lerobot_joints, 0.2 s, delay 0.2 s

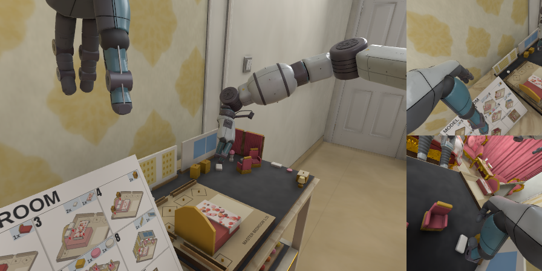R joints 127 31 -123 76 -28 64 60, 766 -95 865, 13 19 -97, -69 72 5, 30, tips 24 24 134, 24 93 137, 8 54 93. L joints 90 108 -32 132 98 -74 33, 463 452 1228, 0 0 -100, -100 0 0, 119, tips 22 14 152, 30 -130 154, 6 -130 154. Torso joints 424. Base. Camera 130 564 1287, 70 -63 -34, -65 -76 5
{"right_j1.pos": 126.5, "right_j2.pos": 31.1, "right_j3.pos": -123.3, "right_j4.pos": 75.8, "right_j5.pos": -28.1, "right_j6.pos": 63.5, "right_j7.pos": 59.6, "right_grip.pos": 25, "right_thumb_x.pos": 23.9, "right_thumb_y.pos": 23.6, "right_thumb_z.pos": 134.5, "right_index_x.pos": 24.5, "right_index_y.pos": 92.7, "right_index_z.pos": 136.7, "right_middle_x.pos": 8.4, "right_middle_y.pos": 54.5, "right_middle_z.pos": 93.2, "left_j1.pos": 90.0, "left_j2.pos": 107.9, "left_j3.pos": -32.3, "left_j4.pos": 132.2, "left_j5.pos": 98.0, "left_j6.pos": -74.2, "left_j7.pos": 32.6, "left_grip.pos": 100, "left_thumb_x.pos": 21.5, "left_thumb_y.pos": 13.7, "left_thumb_z.pos": 151.9, "left_index_x.pos": 29.9, "left_index_y.pos": -129.7, "left_index_z.pos": 153.6, "left_middle_x.pos": 5.8, "left_middle_y.pos": -130.2, "left_middle_z.pos": 154.5, "t1.pos": 424.0, "forward.pos": 0.0, "left.pos": 0.0, "turn_left.pos": 0.0}

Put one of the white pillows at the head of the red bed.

{"right_j1.pos": 123.3, "right_j2.pos": 30.0, "right_j3.pos": -122.7, "right_j4.pos": 70.4, "right_j5.pos": -29.0, "right_j6.pos": 66.0, "right_j7.pos": 54.9, "right_grip.pos": 25, "right_thumb_x.pos": 24.5, "right_thumb_y.pos": 23.5, "right_thumb_z.pos": 135.1, "right_index_x.pos": 24.5, "right_index_y.pos": 92.8, "right_index_z.pos": 136.7, "right_middle_x.pos": 8.4, "right_middle_y.pos": 55.0, "right_middle_z.pos": 92.7, "left_j1.pos": 90.1, "left_j2.pos": 108.1, "left_j3.pos": -32.4, "left_j4.pos": 132.2, "left_j5.pos": 98.1, "left_j6.pos": -74.1, "left_j7.pos": 32.5, "left_grip.pos": 100, "left_thumb_x.pos": 21.5, "left_thumb_y.pos": 13.7, "left_thumb_z.pos": 151.9, "left_index_x.pos": 29.9, "left_index_y.pos": -129.7, "left_index_z.pos": 153.6, "left_middle_x.pos": 5.8, "left_middle_y.pos": -130.2, "left_middle_z.pos": 154.5, "t1.pos": 424.0, "forward.pos": 0.0, "left.pos": 0.0, "turn_left.pos": 0.0}
